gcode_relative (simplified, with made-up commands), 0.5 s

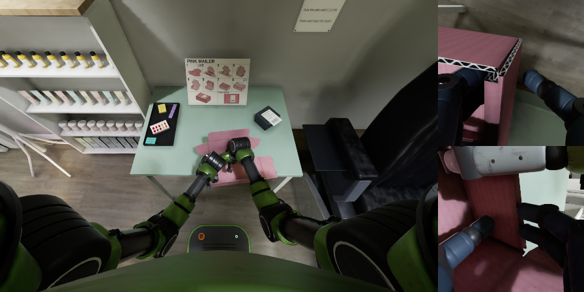R 479 41 74, -5 80 -60, -4 60 80, 22, tips 0 -25 145, 12 14 145, -12 14 145. L 407 47 21, 3 -19 -98, -14 97 -19, 15, tips 0 21 145, 12 -11 147, -12 -12 147. Base. Head 0 60. Camera 99 1 935, 50 0 -87, 0 -100 0

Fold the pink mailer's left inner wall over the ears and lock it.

T1 G91 G1 X-44.1 Y-58.4 Z30.8 A0.0 B4.3 C-4.1 S27.7
T1 M100 (index) 0.0 18.0 5.1
T1 M100 (middle) 0.0 17.8 5.0
T2 G91 G1 X-0.8 Y2.8 Z-0.9 A-0.9 B0.2 C0.3 S0.0
T2 M100 (thumb) 0.0 -29.4 -15.1
T2 M100 (index) 0.0 21.1 -11.8
T2 M100 (middle) 0.0 21.4 -11.0
